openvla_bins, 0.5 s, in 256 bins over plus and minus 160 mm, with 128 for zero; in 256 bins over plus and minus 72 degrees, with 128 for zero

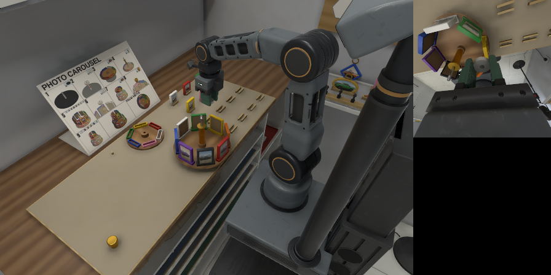R 11 -140 982, 1 72 70, 61 -55 56, 29. Base. Camera 770, -1 -72 -69

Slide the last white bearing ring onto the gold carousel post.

111 163 73 128 128 128 51 128 128 128
